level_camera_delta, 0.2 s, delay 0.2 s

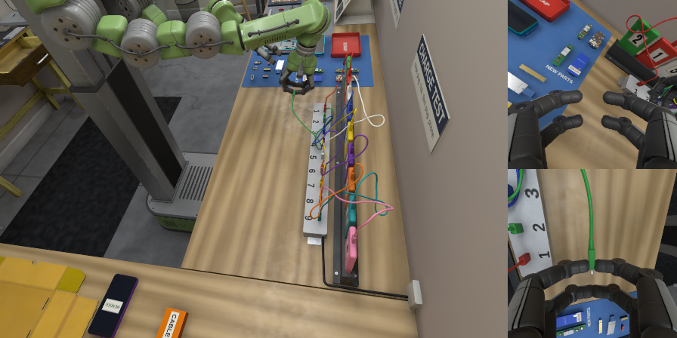R 50 643 831, -24 97 4, -96 -25 16, 2, tips 19 -9 130, 18 9 131, -18 5 128, -18 -5 129. L 1 612 988, 66 74 -8, 27 -34 -90, 24, tips 18 20 131, 18 -20 131, -18 -20 131, -18 20 130. Base. Camera 756, -11 78 61, 99 14 0

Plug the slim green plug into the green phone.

R504500500500502500498t500521483i500468470m500472474r500528473 L471505436553548460500t500499499i500500500m500500500r500500500 B500500500
